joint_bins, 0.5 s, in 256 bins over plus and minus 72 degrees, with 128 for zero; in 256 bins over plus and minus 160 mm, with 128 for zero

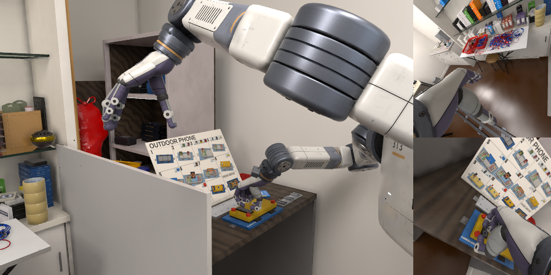R joints -45 58 37 134 32 -80 66, 349 -482 871, 0 0 -100, 72 -69 0, 11, tips 17 28 106, 18 65 107, 6 43 74, -10 40 66, -22 39 60. L joints 116 -2 -85 60 -102 89 -118, 618 -93 1225, 0 0 -100, -100 0 0, 96, tips 15 12 123, 21 -106 124, 4 -106 125, -13 -107 122, -28 -104 102. Torso joints 673. Base. Camera 498 531 1311, -1 -98 -18, -100 1 -1

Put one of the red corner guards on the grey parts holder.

128 127 127 127 127 129 128 34 128 128 128 128 128 128 128 128 128 128 128 128 128 128 128 128 128 128 128 128 128 128 255 128 128 128 128 128 128 128 128 128 128 128 128 128 128 128 128 128 128 128
